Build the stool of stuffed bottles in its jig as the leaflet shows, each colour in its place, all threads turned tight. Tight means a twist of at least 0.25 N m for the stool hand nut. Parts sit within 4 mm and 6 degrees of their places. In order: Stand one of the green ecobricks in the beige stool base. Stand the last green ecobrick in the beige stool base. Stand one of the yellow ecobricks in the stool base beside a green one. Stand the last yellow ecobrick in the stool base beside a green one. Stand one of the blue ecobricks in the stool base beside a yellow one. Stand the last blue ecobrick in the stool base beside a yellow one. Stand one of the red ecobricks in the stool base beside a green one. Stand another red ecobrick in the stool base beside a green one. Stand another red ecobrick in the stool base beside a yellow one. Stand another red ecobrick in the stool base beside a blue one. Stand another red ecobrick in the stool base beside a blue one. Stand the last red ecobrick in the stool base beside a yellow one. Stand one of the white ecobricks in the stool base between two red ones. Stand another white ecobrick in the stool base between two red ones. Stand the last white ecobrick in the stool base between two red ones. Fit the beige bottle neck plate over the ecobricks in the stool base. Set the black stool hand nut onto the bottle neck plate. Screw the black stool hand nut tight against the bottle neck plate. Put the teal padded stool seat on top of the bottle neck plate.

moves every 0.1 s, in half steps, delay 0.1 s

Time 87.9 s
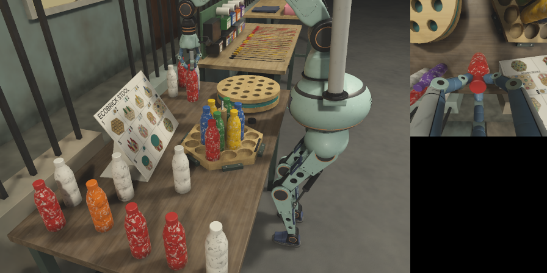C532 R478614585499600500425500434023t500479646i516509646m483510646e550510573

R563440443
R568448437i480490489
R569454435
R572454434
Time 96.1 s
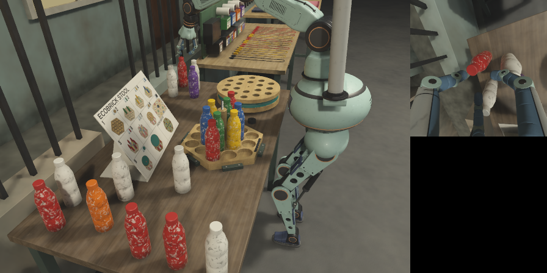C532 R462624676475595520539528412049t500467646i528516646m471516646e543542612

hold
hold
hold
hold
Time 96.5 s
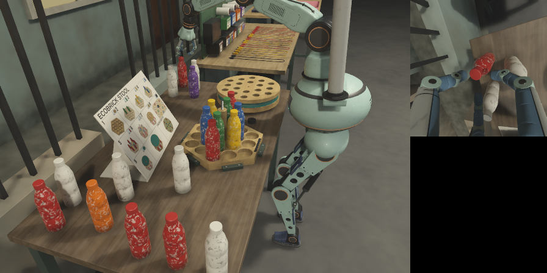C532 R461626678475595520540529413049t500467646i528516646m471516646e543545614

R492514502
R484528505t500504500i496498500m504498500
R481538506
R483536507502500501500t500509500m508496500
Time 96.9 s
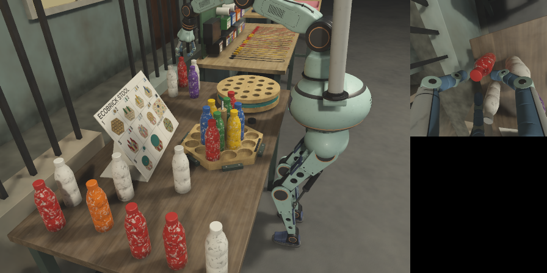C532 R459629678475595520540529413048t500468646i528516646m472516646e542549614

R488530505t500504500i496498500m504498500
R493524505t500504500i497498500m504498500
R496514503t500502500i497498500m503498500
R499506502t500501500i499499500m501499500
